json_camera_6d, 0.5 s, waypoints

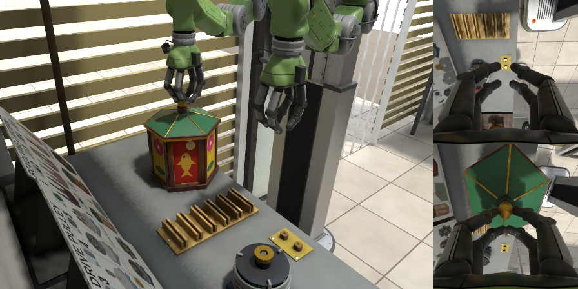R -85 -128 931, -2 87 49, 70 -35 63, 21, tips 18 -19 146, 18 18 146, -18 7 142, -18 -6 142. L 133 -47 725, -2 87 50, 82 -27 51, 15, tips 18 15 146, 18 -16 146, -18 -15 147, -18 15 146. Base. Camera 610, 1 -87 -50
{"right": {"position": [-0.085, -0.128, 0.931], "rotation": [-0.717, -0.355, 0.601, 0.697, -0.346, 0.628], "gripper": 0.021, "thumb": [0.018, -0.019, 0.146], "index": [0.018, 0.018, 0.146], "middle": [-0.018, 0.007, 0.142], "ring": [-0.018, -0.006, 0.142]}, "left": {"position": [0.133, -0.047, 0.725], "rotation": [-0.574, -0.414, 0.707, 0.819, -0.274, 0.505], "gripper": 0.015, "thumb": [0.018, 0.015, 0.146], "index": [0.018, -0.016, 0.146], "middle": [-0.018, -0.015, 0.147], "ring": [-0.018, 0.015, 0.146]}, "base": [0.000, 0.000, 0.000]}

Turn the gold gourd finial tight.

{"right": {"position": [-0.104, -0.126, 0.928], "rotation": [0.344, -0.463, 0.817, 0.939, 0.181, -0.293], "gripper": 0.006, "thumb": [0.018, -0.007, 0.142], "index": [0.018, 0.002, 0.141], "middle": [-0.018, 0.003, 0.140], "ring": [-0.018, -0.003, 0.141]}, "left": {"position": [0.133, -0.047, 0.725], "rotation": [-0.574, -0.415, 0.705, 0.818, -0.274, 0.505], "gripper": 0.015, "thumb": [0.018, 0.014, 0.146], "index": [0.018, -0.016, 0.146], "middle": [-0.018, -0.015, 0.147], "ring": [-0.018, 0.015, 0.146]}, "base": [0.000, 0.000, 0.000]}
